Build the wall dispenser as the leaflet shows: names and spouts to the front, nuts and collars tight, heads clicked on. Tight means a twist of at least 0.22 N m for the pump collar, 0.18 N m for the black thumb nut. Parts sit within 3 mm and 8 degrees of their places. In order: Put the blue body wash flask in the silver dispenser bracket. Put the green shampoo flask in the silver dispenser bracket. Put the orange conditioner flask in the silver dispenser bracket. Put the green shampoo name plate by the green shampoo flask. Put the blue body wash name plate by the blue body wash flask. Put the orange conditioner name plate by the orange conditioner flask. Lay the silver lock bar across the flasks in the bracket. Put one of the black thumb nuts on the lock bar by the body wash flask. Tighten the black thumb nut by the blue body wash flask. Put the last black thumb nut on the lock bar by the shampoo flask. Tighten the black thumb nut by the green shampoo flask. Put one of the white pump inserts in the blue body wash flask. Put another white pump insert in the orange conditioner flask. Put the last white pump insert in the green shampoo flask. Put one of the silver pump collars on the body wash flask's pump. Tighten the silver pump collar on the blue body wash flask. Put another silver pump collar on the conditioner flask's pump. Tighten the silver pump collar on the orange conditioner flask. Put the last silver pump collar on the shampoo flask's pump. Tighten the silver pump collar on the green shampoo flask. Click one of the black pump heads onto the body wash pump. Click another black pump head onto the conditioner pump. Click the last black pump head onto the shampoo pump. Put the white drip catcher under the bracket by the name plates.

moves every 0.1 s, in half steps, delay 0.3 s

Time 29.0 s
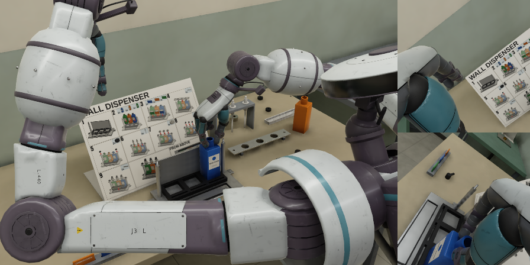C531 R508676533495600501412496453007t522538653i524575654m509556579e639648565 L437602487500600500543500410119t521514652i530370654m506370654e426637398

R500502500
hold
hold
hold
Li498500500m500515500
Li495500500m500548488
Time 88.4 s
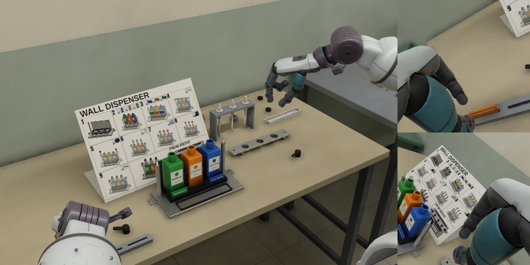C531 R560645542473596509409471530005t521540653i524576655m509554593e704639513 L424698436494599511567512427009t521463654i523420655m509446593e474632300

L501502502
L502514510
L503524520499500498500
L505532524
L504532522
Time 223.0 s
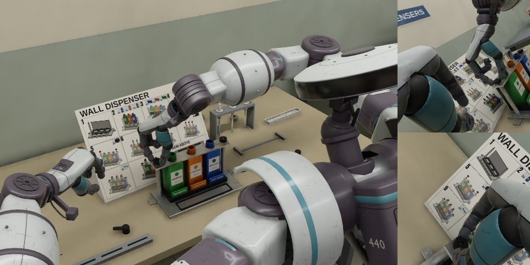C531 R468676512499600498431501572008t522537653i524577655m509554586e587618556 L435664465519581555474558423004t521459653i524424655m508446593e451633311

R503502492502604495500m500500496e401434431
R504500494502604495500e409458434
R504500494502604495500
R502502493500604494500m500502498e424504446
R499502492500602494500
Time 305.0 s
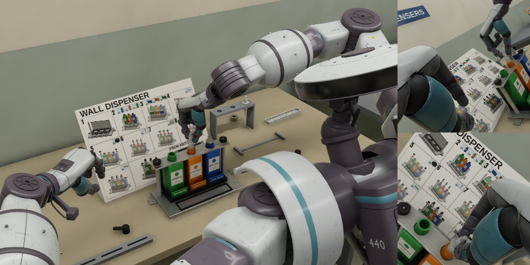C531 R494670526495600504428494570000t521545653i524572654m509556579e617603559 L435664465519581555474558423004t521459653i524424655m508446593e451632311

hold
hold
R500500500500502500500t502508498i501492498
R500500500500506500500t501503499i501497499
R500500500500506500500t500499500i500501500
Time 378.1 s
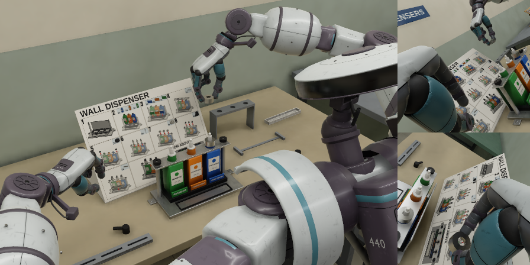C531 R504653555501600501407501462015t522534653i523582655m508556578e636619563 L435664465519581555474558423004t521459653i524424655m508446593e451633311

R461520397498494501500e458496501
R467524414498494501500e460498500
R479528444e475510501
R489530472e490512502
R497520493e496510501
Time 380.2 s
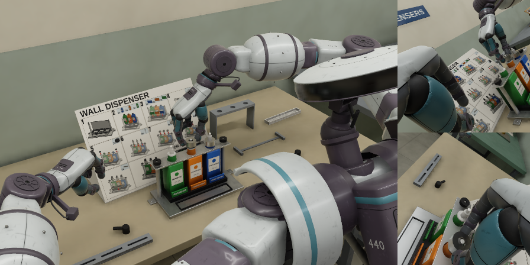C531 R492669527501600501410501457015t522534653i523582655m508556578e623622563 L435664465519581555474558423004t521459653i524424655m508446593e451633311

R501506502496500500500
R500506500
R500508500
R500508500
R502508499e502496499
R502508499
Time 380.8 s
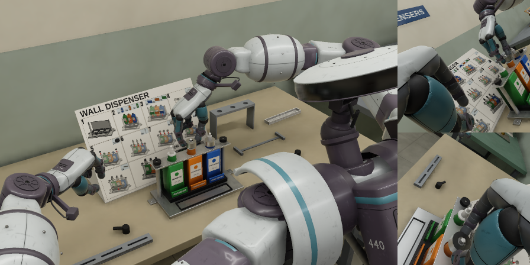C531 R492671527501600499410500457015t522534653i523582655m508556578e623624564 L435664465519581555474558423004t521459653i524424655m508446593e451633311

R500508500
R500510500
hold
hold
hold
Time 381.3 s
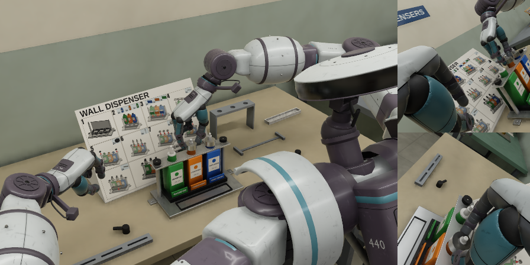C531 R493673527501600499410500457015t522534653i523582655m508556578e623624564 L435664465519581555474558423004t521459653i524424655m508446593e451633311

R502502499500528500500
R503502501500556500500
R504500500501568502500e524436491
R504502499501568502500e514450492
R504502499503568501500e498468494
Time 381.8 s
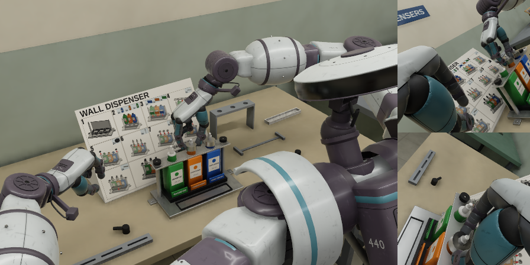C531 R493673527501600498403500476015t522533653i523581655m508556578e626620563 L435664465519581555474558423004t521459653i524424655m508446593e451633311

R504502499503570501500
R504502499501574502500
R503502497500580500500e452466491
R503502497502584499500
R503502492502592499500e411458480
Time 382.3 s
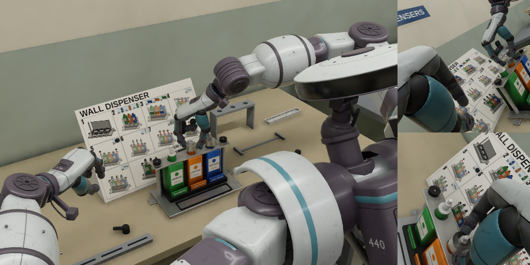C531 R494673527499600498408500539015t522534653i523582655m508556578e625611562 L435664465519581555474558423004t521459653i524424655m508446593e451633311

R503502492501600497500
R502502493503606497500e376468468
R499502492503608497500e377472463
R499504492502608495500e379450447
R497504493500608494500e388422431
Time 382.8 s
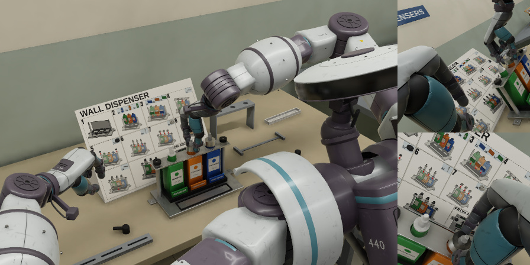C531 R495674526497600498472501596015t522534653i523582655m508556578e602602557 L435664465519582555474558423004t521459653i524424655m508446593e451633311

R495504493500608496500e398428428
R495504493502604495500e412442431
R497504497500570496500e442468454
hold
hold
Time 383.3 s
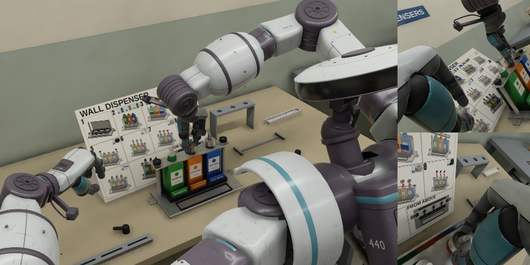C531 R494673525497600501570501571015t522534653i523582655m508556578e577587541 L435664465519581555474558423004t521459653i524424655m508446593e451633311

R499504498499500498500
hold
Rt502510498i501490498
R500504500500498500500t501504499i500495499
R501504504500496500500t500499500i500499500
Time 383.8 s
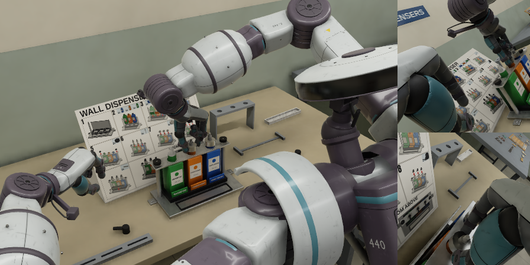C531 R494673525498600501574500567015t522534653i523582655m508556578e574585538 L435664465519581555474558423004t521459653i524424655m508446593e451633311

R501502504500494500500i500501500
R501502502500492500500
R500502500498464501500t501500500i500501500
R501502502497424499500t500498500i500502500e548488518
R503500501500402500500t500497500i500503500
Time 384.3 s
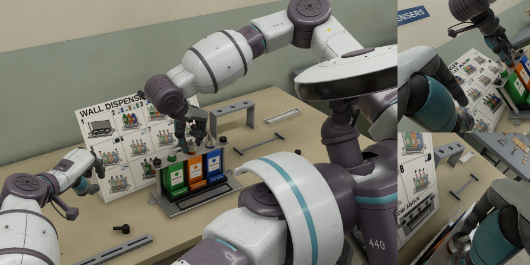C531 R494674526498600502571500570017t522532653i523583655m508556578e574585539 L435664465519581555474558423004t521459653i524424655m508446593e451633311

R504498500501396502500
R503498501499396503500m500499504e602534555
R499498503499396503500m500498509
R498500505499396503500m500498509
R499498503501396502500m500500507e613536538
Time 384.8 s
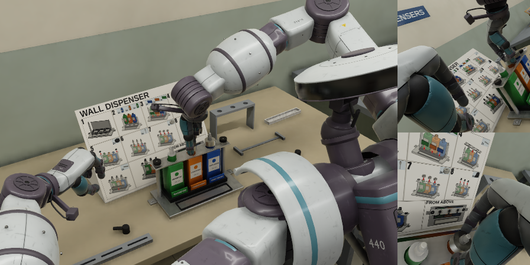C531 R495674526500600500495500600022t522529653i523587655m508556579e593586547 L435664465519581555474558423004t521459653i524424655m508446593e451633311

R498498501499400503500t499500500m500500505
R498498501498408501500m500500503e588538524
R499502503498416501500m500500503
R496500501497424503500e555538515
R496500501496430501500
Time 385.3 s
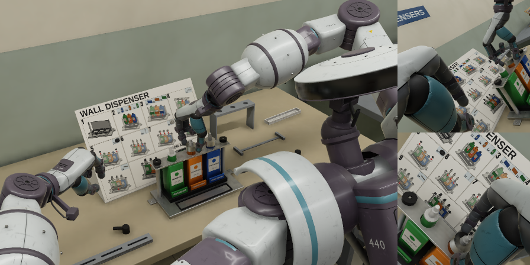C531 R494674526501600500417501556021t521529653i523587655m509554591e618596557 L435664465519581555474558423004t521459653i524424655m508446593e451633310

R498498501496432501500
R497500499496434501500
R498498501496434501500e503586520
R498498501498434501500
R496502501498430501500
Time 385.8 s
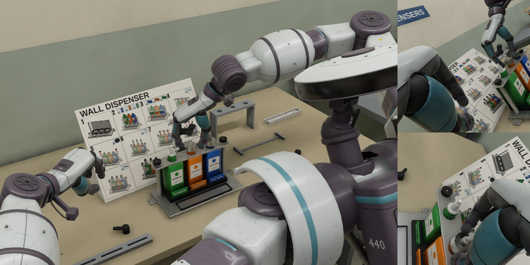C531 R493673526500600500400500494021t521529653i523587655m509554592e626606560 L435664465519581555474558423004t521459653i524424655m508446593e451633311

R496498500497426499500
R497500497497432499500
R497500497497458499500
hold
hold
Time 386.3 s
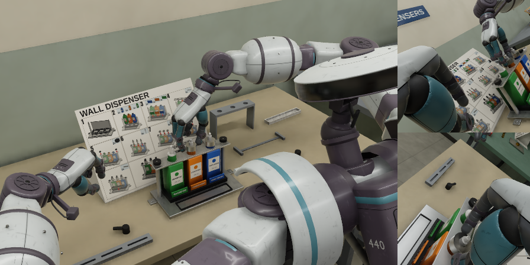C531 R492673526499600501423500436021t521529653i523587655m509554592e619626564 L435664465519581555474558423004t521459653i524424655m508446593e451633311

hold
hold
R498500501500504500500t500502500i500497500
R499500503500512500500t500505500i500494500
R501500502500536500500e527466498
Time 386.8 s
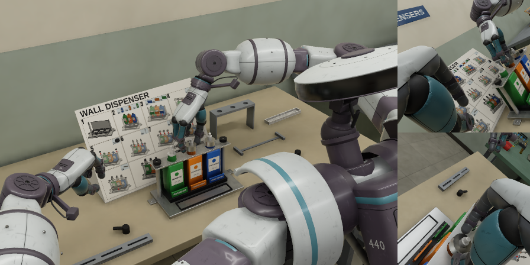C531 R492673526500600500428500431021t521529653i523587655m509554592e617628564 L435664465519581555474558423004t521459653i524424655m508446593e451633311

R502500499502562499500t500499500i500494500
R504498499503572501500t500501500i500498500
R504500499501570502500t501506499i501494499m500500499e532432490
R502500499501568502500t502512497i501491497m500500496
R502502499501568502500t502513497i502489497
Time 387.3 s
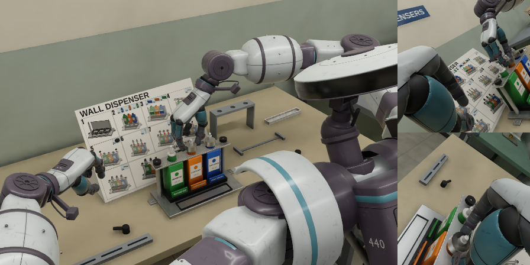C531 R492673526501600500407501464017t520530653i523581655m509554592e624618563 L435664465519581555474558423004t521459653i524424655m508446593e451633311

R502500499503568501500m500500496e497490499
R503498501503572501500t503513498i502488497m500500496e480518503
R501500502503576501500m500500496
R502500499503582501500m500500496e450472491
R503500497503588501500
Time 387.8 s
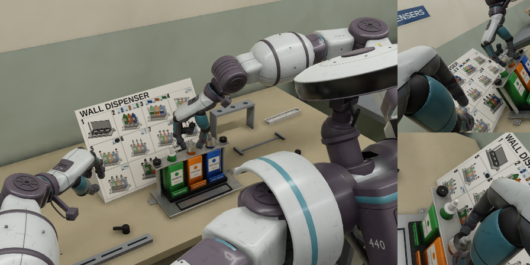C531 R493674526501600499404501527014t520533653i524581655m509554587e624610561 L435664465519581555474558423004t521459653i524424655m508446593e451633311

R501500497503596501500m500500496e410458478
R501500497502602499500
R500500496503604497500e383470468
R500500496503604497500m500501498e383478463
R499500496502604495500e388452448
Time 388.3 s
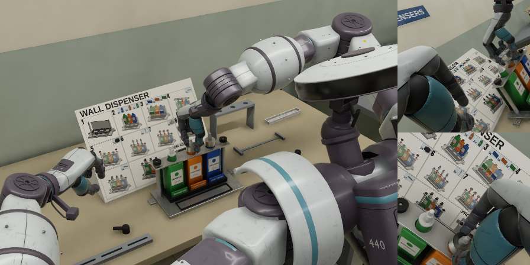C531 R494674526499600498456501590014t521533653i524581655m509554581e606603557 L435664465519581555474558423004t521459653i524424655m508446593e451633311

R499502496502606495500e395424433
R498502494502606495500e405430431
R499502496502602495500e419440432
R497502499500570496500
Re475488480
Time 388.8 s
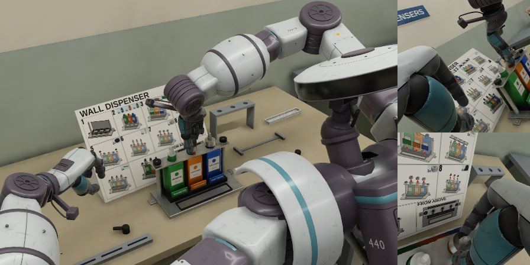C531 R494674526498600500550501587015t521533653i524581655m509555579e580590544 L435664465519581555474558423004t521459653i524424655m508446593e451633311

R500502500499506498500
hold
Rt503509498i500491498m500501499
Rt502505499i500494499
R500502500499498498500t501502500i500497500m500499500
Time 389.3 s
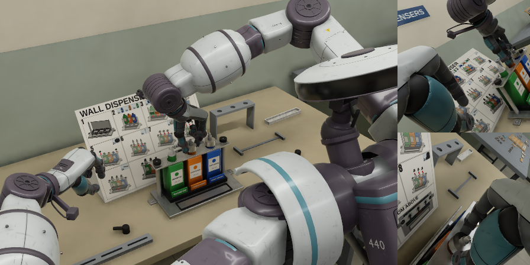C531 R494674526499600500574500567014t521533653i523581655m509555579e573585538 L435664465519581555474558423004t521459653i524424655m508446593e451633311

R500502500499496498500t499500500i501500500m500499501
R500502500499494498500
R500502500500490500500t500499500i501500500
R502500499500460500500i500500499
R503500501498422501500t500497500i499502500e549484518
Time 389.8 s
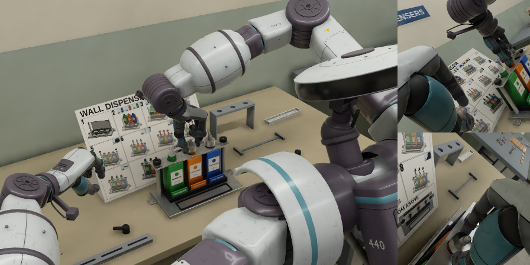C531 R494674526501600500572500570017t521532654i524583655m509555579e573585538 L435664465519581555474558423004t521459653i524424655m508446593e451633311

R503498501499402503500t500496499i499504499
R503496501499396503500t500497500i499504500e586504540
R501498502499396503500i500502500e601536558
R500500504499396503500t500501500m500499505
R500500504499396503500m500500507e615540548
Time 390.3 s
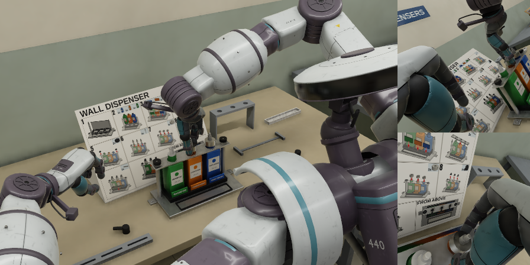C531 R494674526502600500513500599022t521528653i523586655m509555579e587583544 L435664465519581555474558423004t521459653i524424655m508446593e451633311

R499498503497396503500t501501500m500500507e616536539
R498498501497400503500m500500507
R497498503497408503500m500500506e592544527
R497500503497416503500m500499504
R497498503497424503500m500500503e555538515
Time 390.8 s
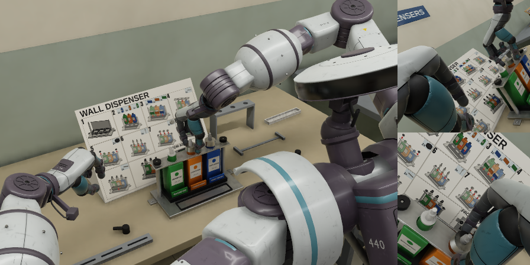C531 R494674526502600501426501567022t521529653i523587655m509554588e613594556 L435664465519581555474558423004t521459653i524424655m508446593e451633311

R499498503496430501500
R498498501496432501500
R496500501496434501500
R497500503496434501500e502590521
R499498503496434500500
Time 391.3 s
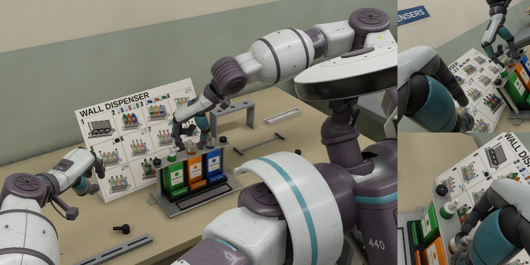C531 R493674526501600501400501503021t521529653i523587655m509554593e625604560 L435664465519581555474558423004t521459653i524424655m508446593e451633311

R499500503496430500500
R496498500496426500500
R496500500496436500500
R497500499497464499500
hold
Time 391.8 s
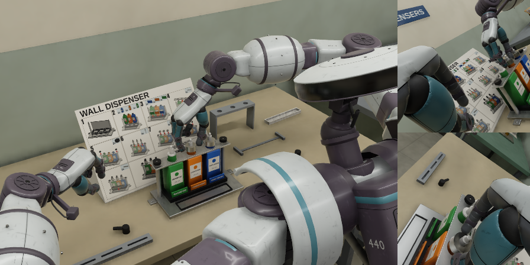C531 R492674526500600501418500443021t521529653i523587655m509554593e621624564 L435664465519581555474558423004t521459653i524424655m508446593e451633311

hold
hold
R501498502500504500500t500503500i500496500
R501498502500512500500t500505500i500494500
R501500502502538499500t500505500i500494500e527464498
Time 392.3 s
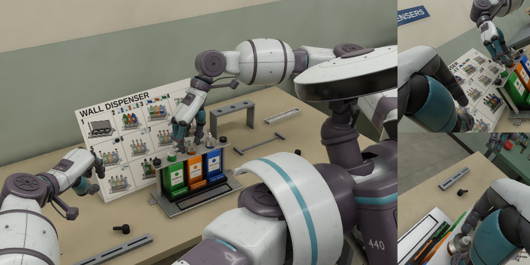C531 R492674526500600500428500431021t521529653i523587655m509554593e617628564 L435664465519581555474558423004t521459653i524424655m508446593e451633311

R502500499503562501500t500505500i501494500
R504498499503572501500t500503499i500496499e544428492
R504500499501570502500t501507498i501492498m500500497
R502500499501568502500t503512497i502489497m500499496
R502500499501568502500i502489497e508464493
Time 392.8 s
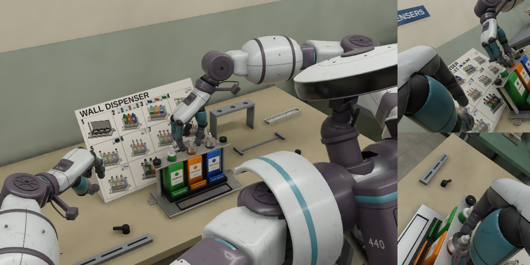C531 R493674527501600500407501464015t520532654i523582655m509554593e624618563 L435664465519581555474558423004t521459653i524424655m508446593e451633311

R502500499503570503500t503513497i501488497m500500496e494510502
R502498499503574503500i501488497m500500496e479540508
R502498499501578502500t504512498m500500496
R501500497503584501500m500500496
R500498496504590500500
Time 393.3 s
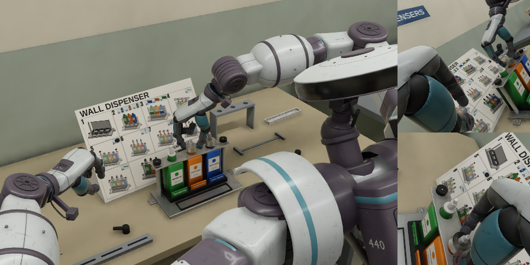C531 R494674526501600500404501527014t520533653i523581655m509554587e625614562 L435664465519581555474558423004t521459653i524424655m508446593e451633311

R500498496502596499500m500500496e405464481
R500500496502602499500
R500500496503604497500t503512497m500501497e384454465
R500500494503604497500e381420445
R498500494503606497500e390410437
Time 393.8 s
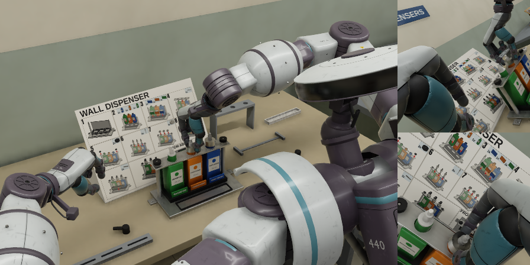C531 R494674526499600499457501590013t521534653i523581655m509554581e605609559 L435664465519581555474558423004t521459653i524424655m508446593e451633311

R499500496502606495500m500501499e398412428
R497502499502604495500e409436434
R497502499502600495500e422452440
R497500499500566496500
R498500501501526497500
